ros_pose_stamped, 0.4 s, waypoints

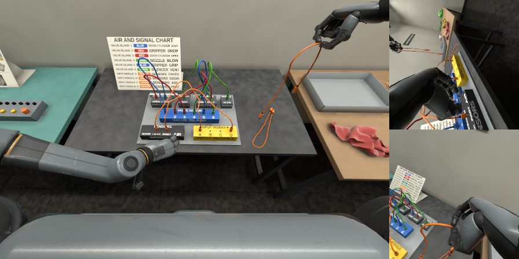R 606 -392 452, -3 34 -94, 100 10 1, 0, tips 18 35 108, 24 50 109, 6 45 64, -14 42 56. L 411 117 138, 67 12 -73, -23 97 -6, 24, tips 17 -26 123, 25 -67 125, 6 -68 124, -14 -68 121. Base. Head 0 57. Camera 120 0 714, 54 0 -84, 0 -100 0
right_pose: {position: {x: 0.6063, y: -0.3917, z: 0.4516}, orientation: {x: -0.661, y: -0.731, z: -0.117, w: 0.126}}
right_gripper: {position: 0.0000}
right_thumb: {thumb_x: 0.0176, thumb_y: 0.0350, thumb_z: 0.1080}
right_index: {index_x: 0.0242, index_y: 0.0503, index_z: 0.1093}
right_middle: {middle_x: 0.0056, middle_y: 0.0448, middle_z: 0.0636}
right_ring: {ring_x: -0.0135, ring_y: 0.0425, ring_z: 0.0563}
left_pose: {position: {x: 0.4107, y: 0.1173, z: 0.1380}, orientation: {x: -0.118, y: 0.923, z: 0.016, w: 0.366}}
left_gripper: {position: 0.0244}
left_thumb: {thumb_x: 0.0169, thumb_y: -0.0265, thumb_z: 0.1231}
left_index: {index_x: 0.0254, index_y: -0.0672, index_z: 0.1245}
left_middle: {middle_x: 0.0056, middle_y: -0.0677, middle_z: 0.1242}
left_ring: {ring_x: -0.0144, ring_y: -0.0677, ring_z: 0.1208}
base: {forward: 0.0000, left: 0.0000, turn_left: 0.000}
head: {pan: -0.001, tilt: 0.999}

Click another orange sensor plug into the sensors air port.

right_pose: {position: {x: 0.6063, y: -0.3917, z: 0.4517}, orientation: {x: -0.661, y: -0.731, z: -0.117, w: 0.126}}
right_gripper: {position: 0.0002}
right_thumb: {thumb_x: 0.0184, thumb_y: 0.0428, thumb_z: 0.1047}
right_index: {index_x: 0.0242, index_y: 0.0439, index_z: 0.1053}
right_ring: {ring_x: -0.0134, ring_y: 0.0425, ring_z: 0.0562}
left_pose: {position: {x: 0.4107, y: 0.1174, z: 0.1380}, orientation: {x: -0.119, y: 0.923, z: 0.015, w: 0.366}}
left_gripper: {position: 0.0243}
left_thumb: {thumb_x: 0.0169, thumb_y: -0.0271, thumb_z: 0.1231}
left_index: {index_x: 0.0250, index_y: -0.0668, index_z: 0.1246}
left_middle: {middle_x: 0.0056, middle_y: -0.0678, middle_z: 0.1242}
left_ring: {ring_x: -0.0148, ring_y: -0.0676, ring_z: 0.1209}
